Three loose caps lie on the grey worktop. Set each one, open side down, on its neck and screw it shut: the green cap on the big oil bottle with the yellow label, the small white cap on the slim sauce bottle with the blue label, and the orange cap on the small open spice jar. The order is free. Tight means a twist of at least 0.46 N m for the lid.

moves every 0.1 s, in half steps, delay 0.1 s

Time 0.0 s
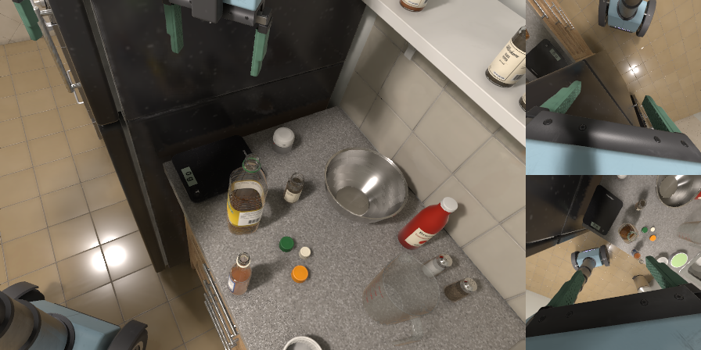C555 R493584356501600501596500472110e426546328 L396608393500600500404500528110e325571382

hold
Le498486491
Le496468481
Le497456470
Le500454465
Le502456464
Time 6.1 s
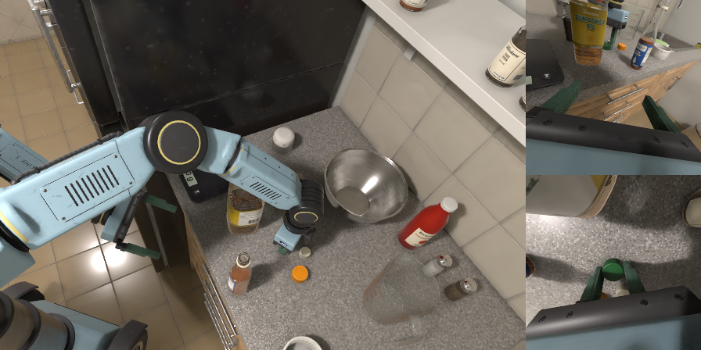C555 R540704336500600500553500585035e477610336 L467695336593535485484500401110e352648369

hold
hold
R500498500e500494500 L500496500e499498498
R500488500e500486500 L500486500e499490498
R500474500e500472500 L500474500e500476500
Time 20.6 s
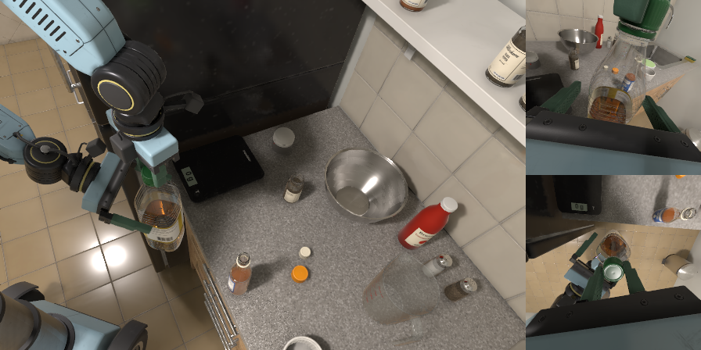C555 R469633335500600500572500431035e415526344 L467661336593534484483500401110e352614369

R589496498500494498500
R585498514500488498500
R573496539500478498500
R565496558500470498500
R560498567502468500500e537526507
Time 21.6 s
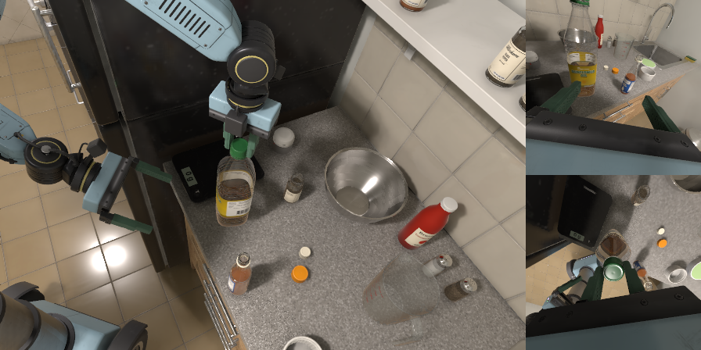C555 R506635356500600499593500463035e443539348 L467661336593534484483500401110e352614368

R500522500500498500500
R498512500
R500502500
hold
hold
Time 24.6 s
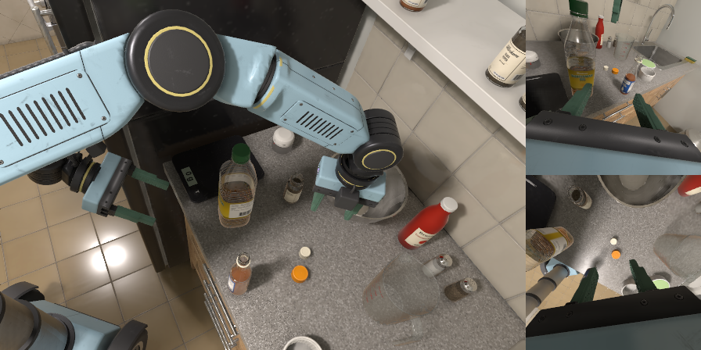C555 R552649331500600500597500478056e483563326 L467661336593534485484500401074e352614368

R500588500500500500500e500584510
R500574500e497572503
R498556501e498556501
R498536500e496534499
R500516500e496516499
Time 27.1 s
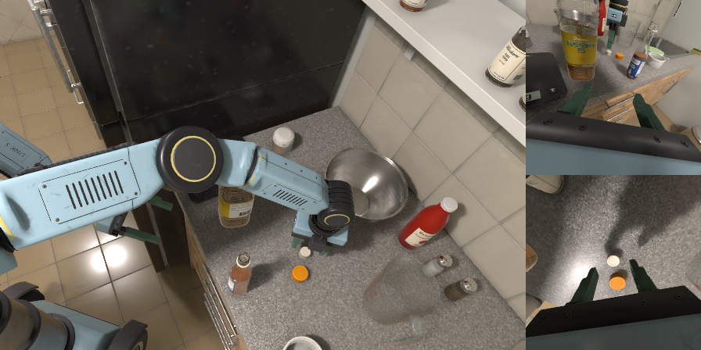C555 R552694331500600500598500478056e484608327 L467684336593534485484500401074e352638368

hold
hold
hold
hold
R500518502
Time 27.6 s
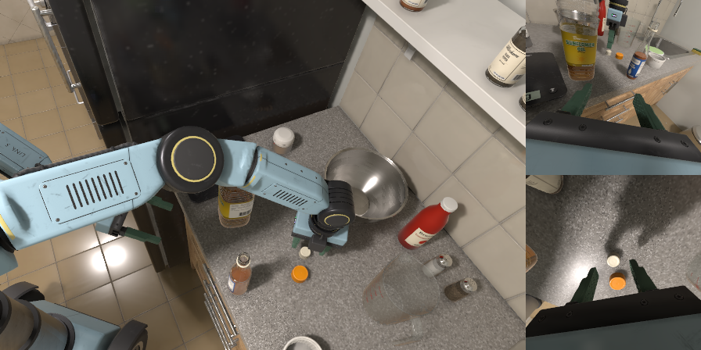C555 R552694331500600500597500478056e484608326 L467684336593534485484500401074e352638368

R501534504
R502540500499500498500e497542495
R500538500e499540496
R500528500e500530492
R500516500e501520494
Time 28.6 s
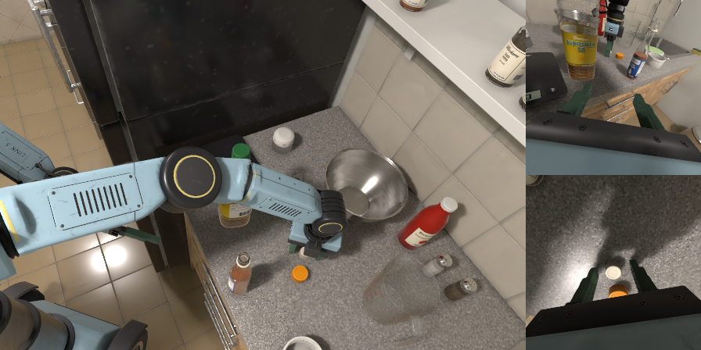C555 R552704331501600500597499478056e484618324 L467684336593534485484500401074e352638368

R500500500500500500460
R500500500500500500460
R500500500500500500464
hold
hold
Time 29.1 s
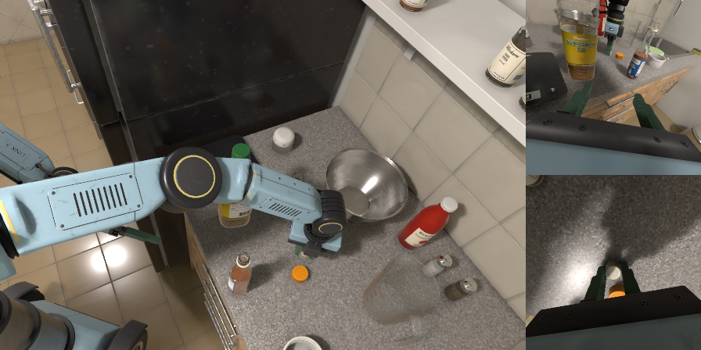C555 R552704332501600500597499478027e484618324 L467684336593534485484500401074e351638368

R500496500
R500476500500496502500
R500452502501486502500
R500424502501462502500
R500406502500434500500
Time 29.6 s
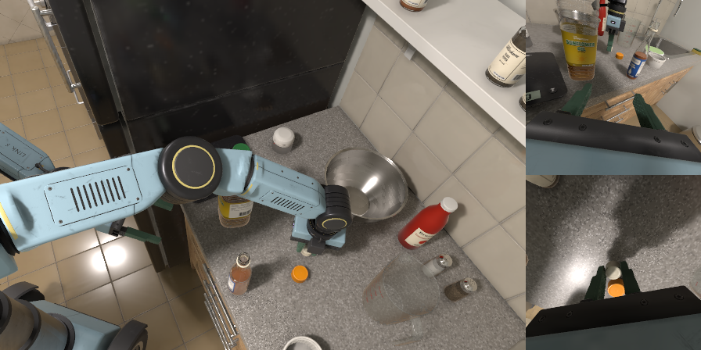C555 R552697332500600501599500486027e484614326 L467684336593534485484500401074e351638368

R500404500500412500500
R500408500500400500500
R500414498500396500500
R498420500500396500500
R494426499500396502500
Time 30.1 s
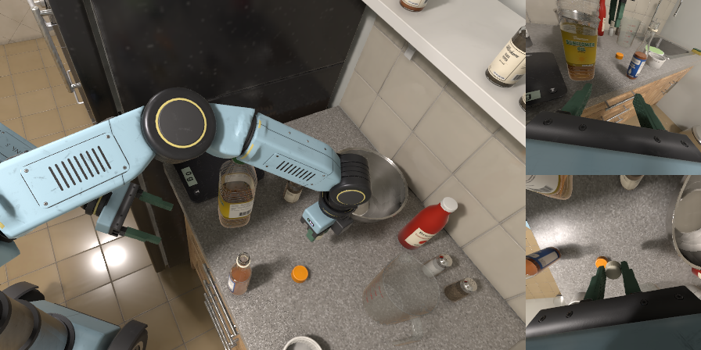C555 R552671331500600501575500566027e481595331 L467684336593534485484500401074e352638368

R491432496500396500500e491436494
R482442490500396500500
R475450486500394500500
R465458482500394500500
R458468478500396502500
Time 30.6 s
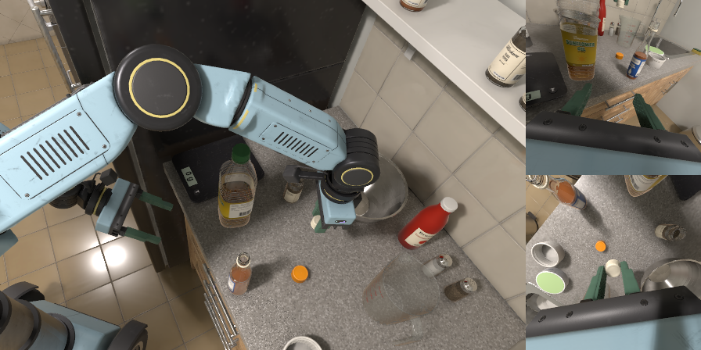C555 R547655329500600500486500599026e478577330 L467684336593534485484500401074e352638368

R449478474500396502500
R442486468500394502500e473424473
R434494464502394500500
R430498463502396500500
R429500463500396502500
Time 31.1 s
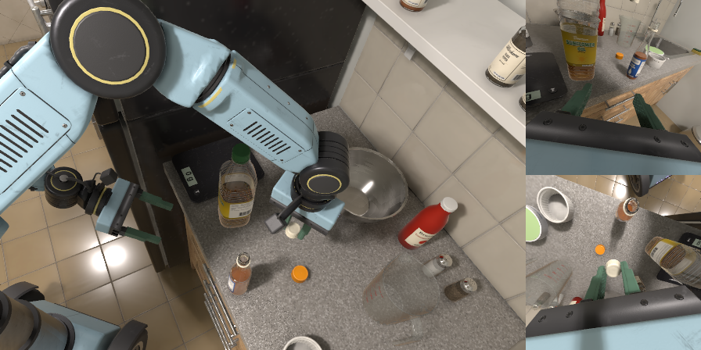C555 R532651320500600501410500543026e470557324 L467684336593534485484500401074e352638368

R430500463500396502500
R436502465500404500500
R444506468500416500500
R456512476500434502500
R471516485500454502500
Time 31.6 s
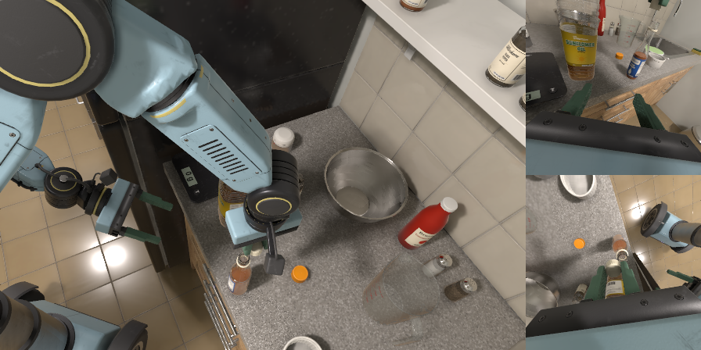C555 R514652311500600500409500458026e465542309 L467684336593534485484500401074e351638368

R485512492500476502500
hold
R498500500
hold
hold
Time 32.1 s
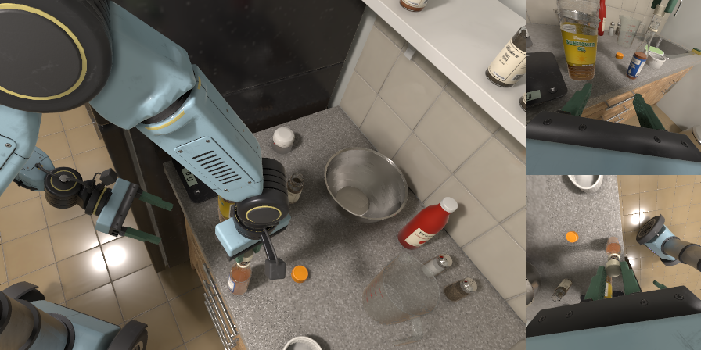C555 R511654310499600500417499444026e465541305 L467684336593534485484500401074e352638368

hold
R499500496
R497504493
R497510495
R500514498
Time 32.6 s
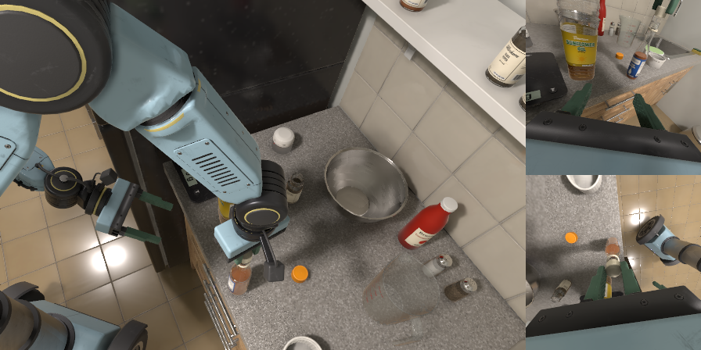C555 R511654309499600500417499445026e466541305 L467684336593534485484500401074e352638368

R502514500
R500512502
R500510502
R498510500
R500512500
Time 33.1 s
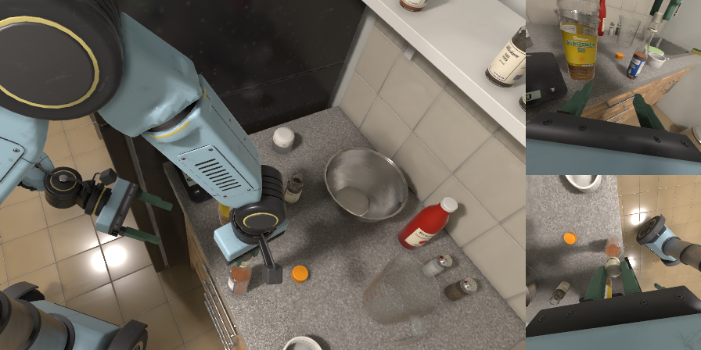C555 R511657309500600500417500445026e467542305 L467684336593534485484500401074e352638368

L502502500
hold
hold
R500504498
R500498500
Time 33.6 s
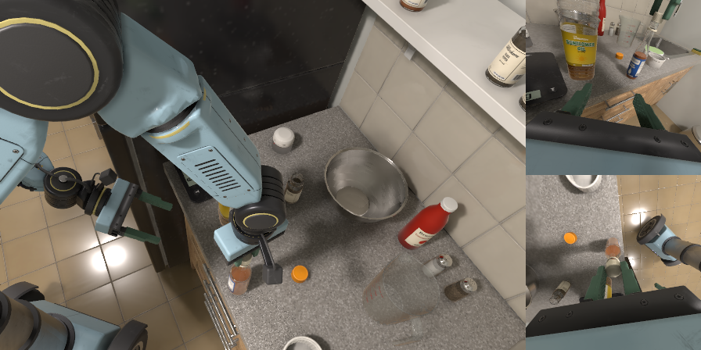C555 R511657309499600500417500445026e468542305 L467684336593534485484500401074e351638368

R500496502
hold
R498502501
R498506501
R500508500
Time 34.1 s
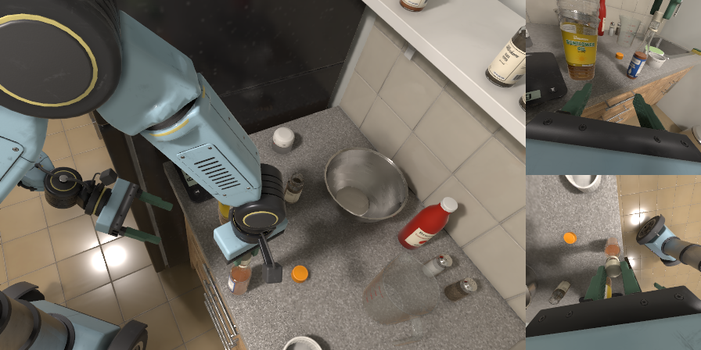C555 R511657309499600500417499445026e467542305 L467684336593534485484500401074e351638368

R500510500
hold
hold
hold
R500504498
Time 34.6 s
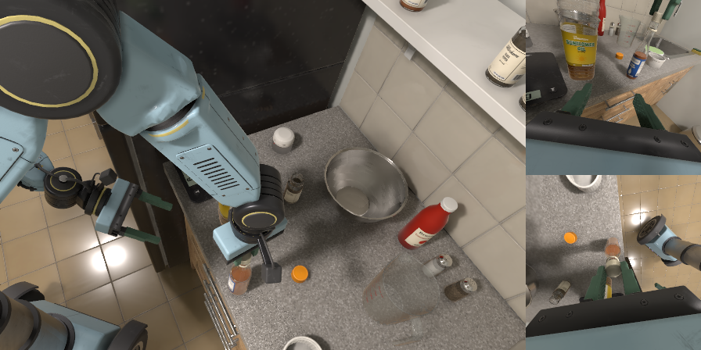C555 R511657310500600500417500445026e467542305 L467684336593534485484500401074e351638368

R500496498
hold
R502498500
R500502500
R500506500
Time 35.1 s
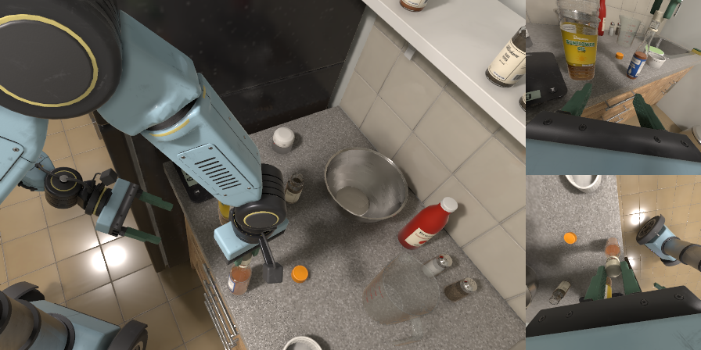C555 R511656309499600500417499445026e467542305 L467684336593534485484500401074e351638368

R500508500
R500508500
R500506500
hold
hold
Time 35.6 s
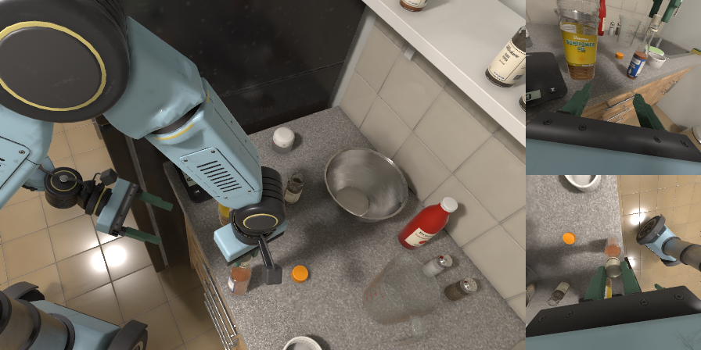C555 R511658309499600500417499445026e468543305 L467684336593534485484500401074e351638368

hold
R500504500
R500512500
R500516500
R500516500
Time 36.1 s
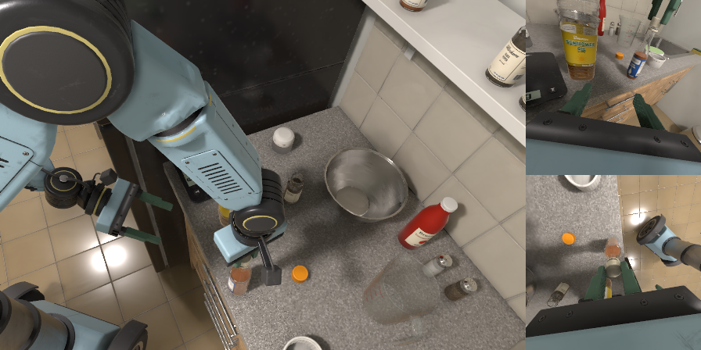C555 R511659309499600500417499445026e469543305 L467684336593534485484500401074e351638368

R500516500500522498500
R500512498500560500500
R502510499500586500500
R502508500500594498500
R500508500499596498500
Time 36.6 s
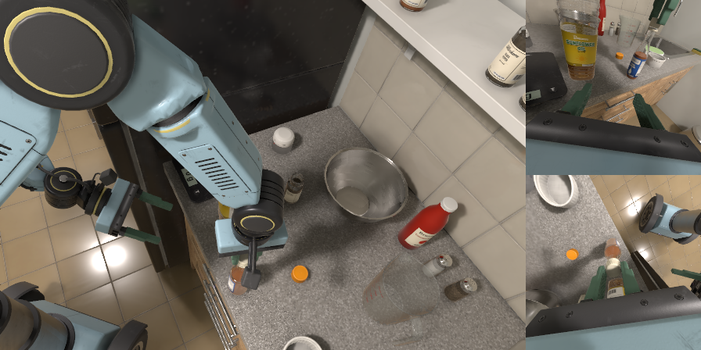C555 R511660310499600500401499487026e468545310 L467684336593534485484500401074e351638368

R500506498499596498500
R502506499498596500500
R502508499498596500500
R500508498499596498500
R500506498496596499500
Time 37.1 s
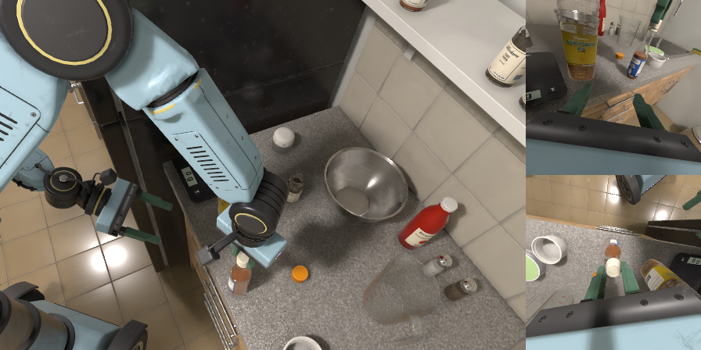C555 R511660310499600501428498569026e465549321 L467684336593534485484500401074e352638368

R502506499496596499500
R502508499496596499500
R500508498496596499500
R500506498496596499500
R500506498496598501500
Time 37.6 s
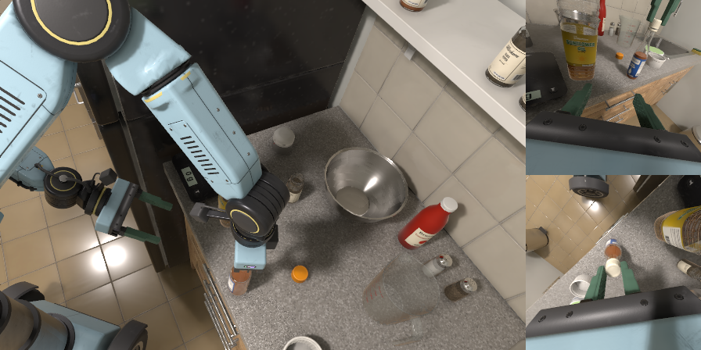C555 R511660310500600501508499600026e461555332 L467684336593534485484500401074e352638368

R500508498498596501500
R499508498498596501500
R499506498496596501500
R499506498498596501500
R499508498497596503500
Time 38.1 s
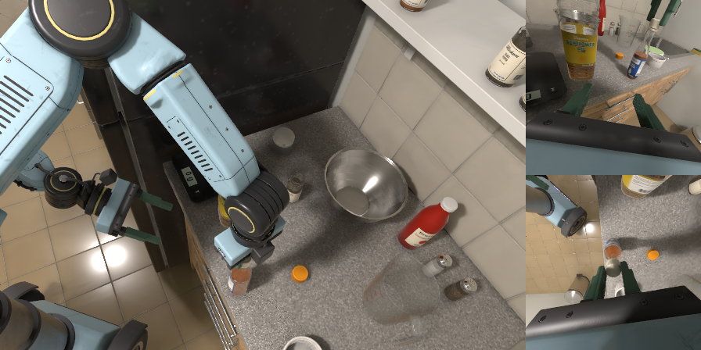C555 R511660310501600501583499556026e458563341 L467684336593534485484500401074e351638368

R499508498497594503500
R498508500497564503500
hold
R498506500500506502500
hold
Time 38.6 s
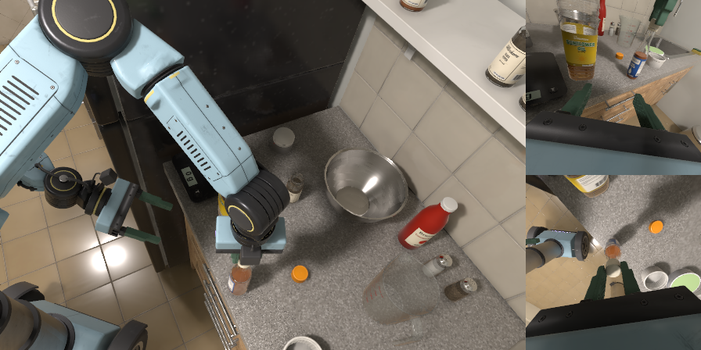C555 R512660310501600500600499505026e457569345 L467684336593534485484500401074e352638368

hold
R500500500500500500500
R500500500500500502500e508482485
R500500500499500504500e514460468
Re516452458
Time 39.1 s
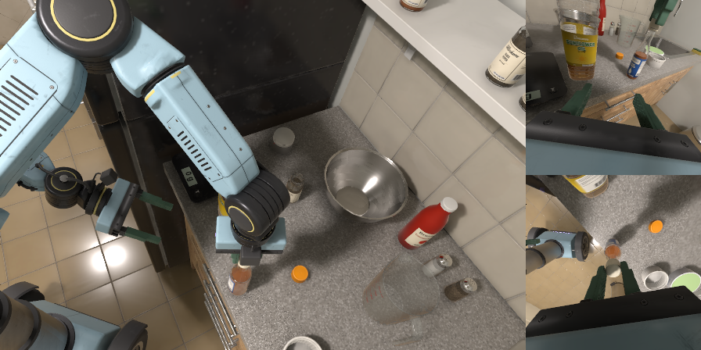C555 R512660310501600501600499504026e457568344 L467684336593534485484500401074e352638368

Re517452455
Re517454453
R496496501e511462460
R491484504499500504500e496474481
R480474514e475480502
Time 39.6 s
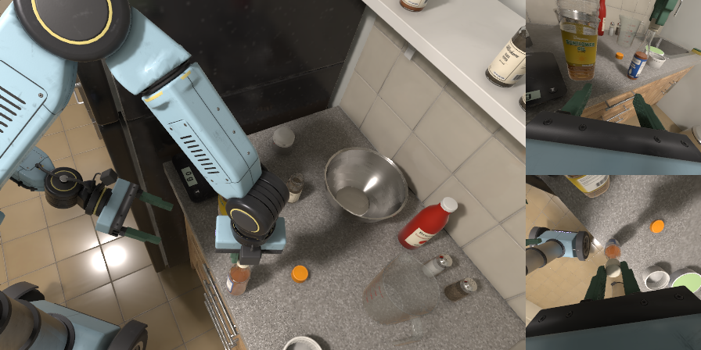C555 R511660310499600500600501504026e461555332 L467684336593534485484500401074e351638368

R455480535e452482520
R431492552e436484530
R423498556e429488533
R423500558500500502500e427490530
R423502556e426492526
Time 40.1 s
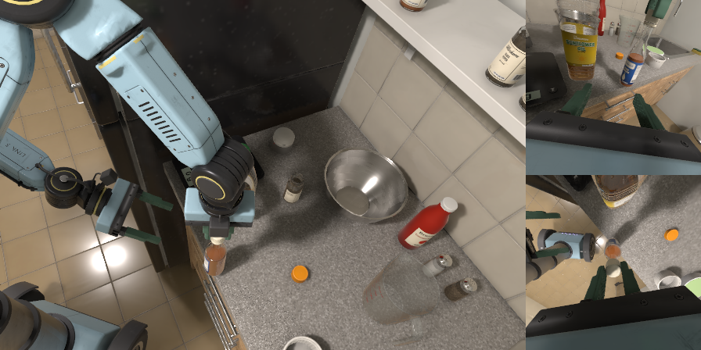C555 R496657321499600500600501504026e447550337 L467684336593534485484500401074e352638368

R421502556e425494524
R419500549e420494518
R417500540e419494512
R419500529e425494505
R428498518e433492499
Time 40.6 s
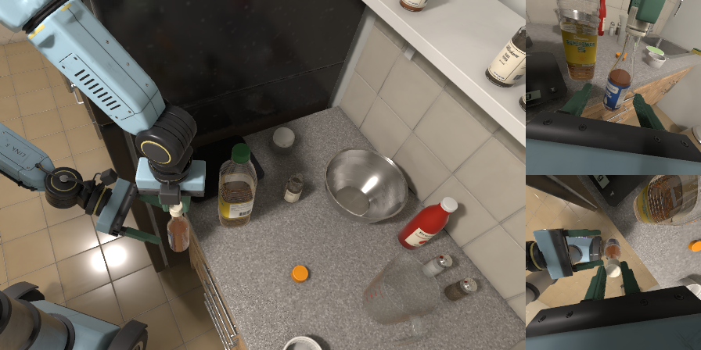C555 R474657334499600500600501504026e426549343 L467684336593534485484500401074e352638368

R442498511e446494496
R457498507e462496495
R481498504e482496498
Re496498499
hold
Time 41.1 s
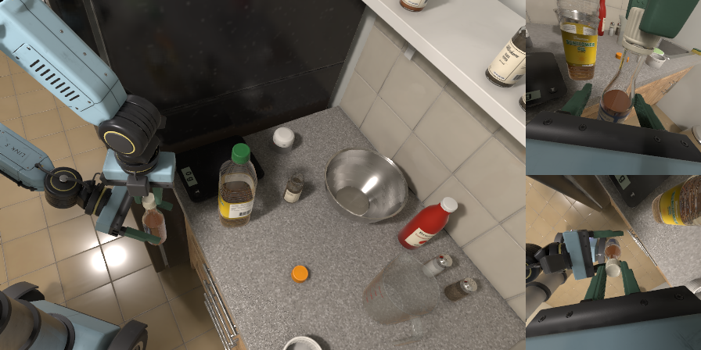C555 R463657336499600500600501504026e413548343 L467684336593534485484500401074e352638368

R500498500
L500500500502500500460
R498498500498500500500 L500500500502500500460
L500500500500500500460
L500500500498500500460
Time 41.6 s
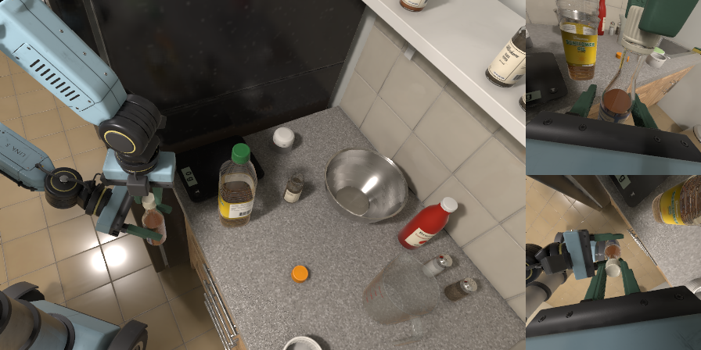C555 R463657336499600499600501504026e413548343 L467684336593534485484500401052e352638368

R500500498 L500498502500500500460
L500500502500500500490
L500500502500500500490
L500500502500500500490
L500498502
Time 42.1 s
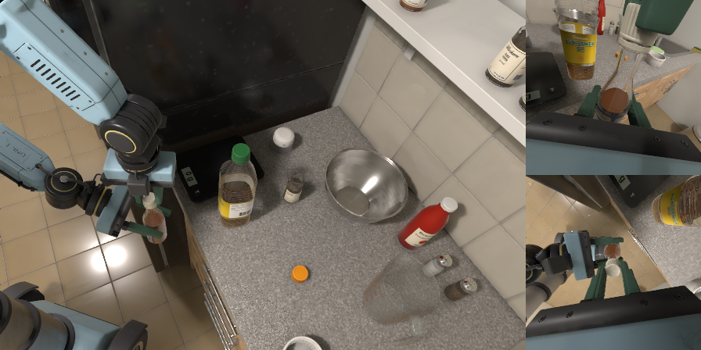C555 R463657337498600500600502504026e413548343 L467685336593535485484500401045e352638368

hold
hold
hold
hold
R499500498498546500500
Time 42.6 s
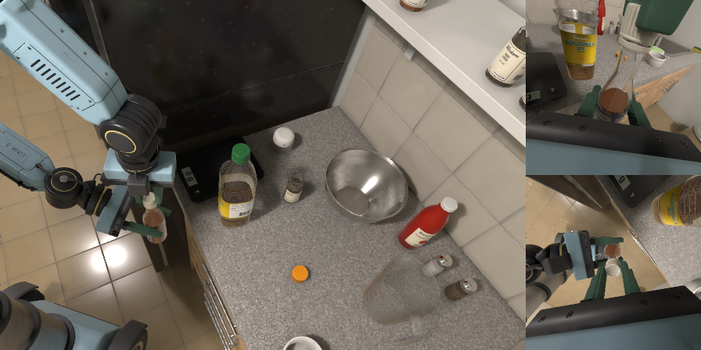C555 R463657337498600500600502504026e413548343 L467685336593535485483501401045e352638368

R499500498498590500500e484518515 L500498500
R498500500496608499500e495508505 L498500500
R500502500496608499500e502500499
R500502498499608498500e500502500 L500500498
R502500500499602498500e503496497
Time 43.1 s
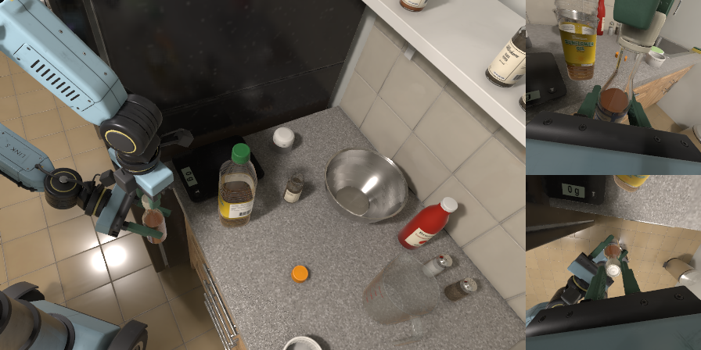C555 R463657336498600499570501429026e411550344 L467685335593534484483501401045e352638368

R500500500499568498500e505494495
R500500500
L500498502500494500500
L500500502
hold
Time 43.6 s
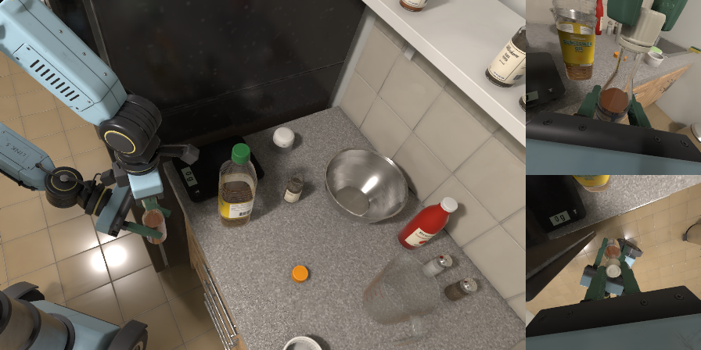C555 R463657336498600499539500408026e412549344 L467684335592534483482500402045e352638368

L500500502500496500529
hold
R500500500500504500500
R500498500
R504498499 L500500498
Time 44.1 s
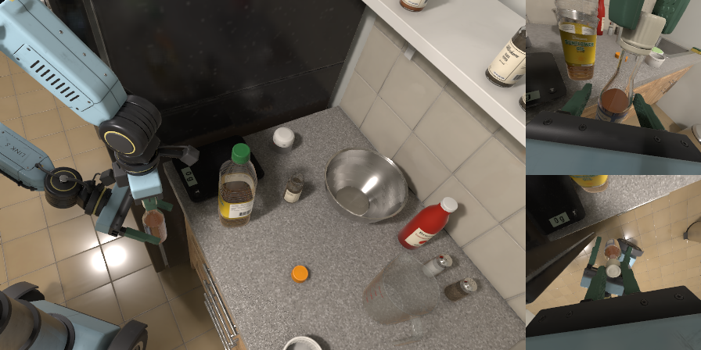C555 R463657336499600499537500407026e412549344 L467684335593534484483500401074e352638368

R522498495
R545498492
R570498490
R586498485500498500500e578508500
R594496483500494498500e581506494
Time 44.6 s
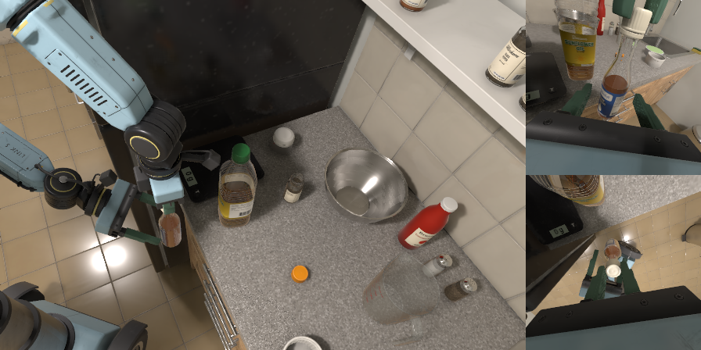C555 R474657334498600500537500407026e421550345 L467684335593534485484500401074e352638368

R594492483500490498500e576508491
R592490482500486498500e573510488
R591490478500486498500e572512484
R582492464500486498500e569506475
R572494445500484498500e567500466
